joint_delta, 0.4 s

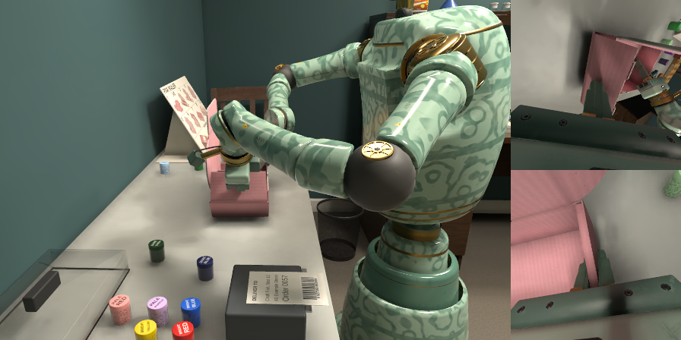R joints 87 32 -108 118 60 -91 125, 490 -107 802, 54 1 -84, 3 -100 1, 9. L joints 62 54 -58 110 117 -81 70, 469 155 885, 1 -60 -80, 2 -80 60, 0. Torso joints 265. Base. Camera 396 953 1207, 5 -94 -33, -100 -4 -1

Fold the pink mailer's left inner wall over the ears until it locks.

R491494496493485498509491 L501500500499501500500500 B500500500
